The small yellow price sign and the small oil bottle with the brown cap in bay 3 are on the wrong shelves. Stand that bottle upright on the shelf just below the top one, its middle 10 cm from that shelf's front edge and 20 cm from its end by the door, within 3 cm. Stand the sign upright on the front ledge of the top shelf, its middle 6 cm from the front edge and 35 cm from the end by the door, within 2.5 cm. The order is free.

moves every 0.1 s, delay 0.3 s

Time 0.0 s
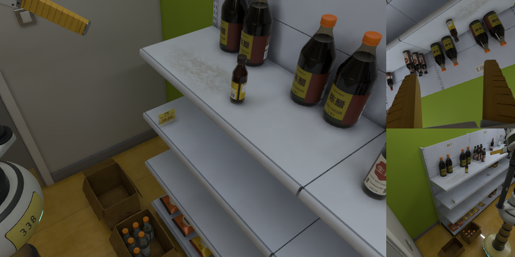C543 R445570416580549535470482594111e295563350

hold
R500502500
R500509500e500509500
R500517500e500518500
R500523500e500523500
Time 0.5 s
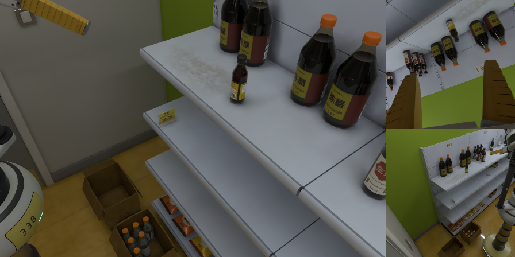C543 R445570416580549535470482594111e295563350

R500526500e499523499
R500525500e499522500
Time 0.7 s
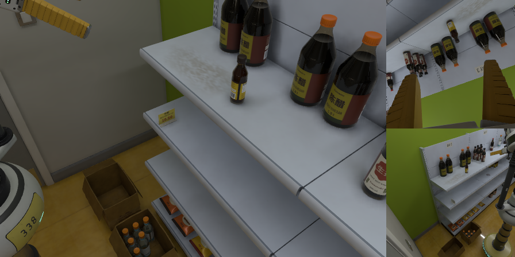C543 R445573416580549535470482594111e295565350

R500522500e500521500
R500520500e500520500
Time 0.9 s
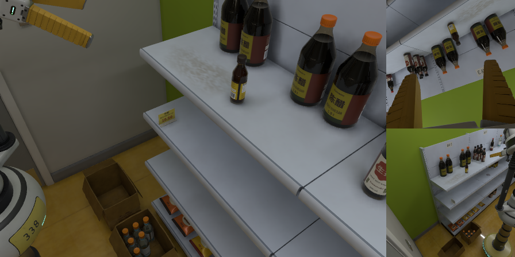C543 R445578416580549535470482594111e295570350

R500518500e501519500
R500512500e502517501
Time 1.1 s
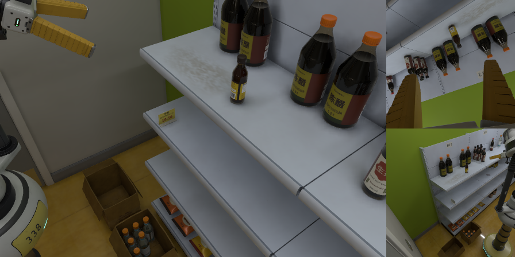C543 R445583416580549535470482594111e294575349

hold
hold
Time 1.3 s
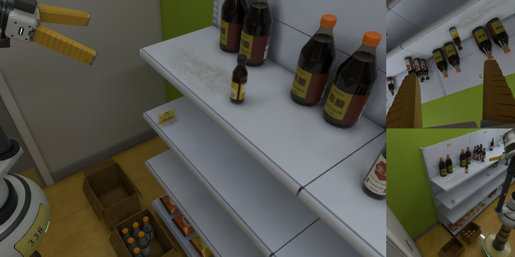C543 R445588416580549535470482594111e294579349

hold
hold
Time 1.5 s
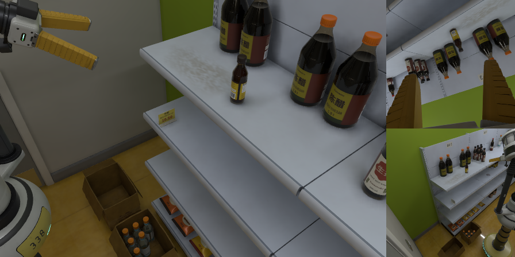C543 R445590416580549535470482594111e295583350

hold
R500503502501501501460
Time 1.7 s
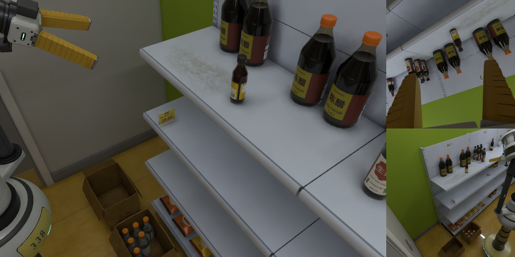C543 R445589416580549535470482594111e295583350

R501507505502502502460
R503513509504503503460
R505518513506505505500
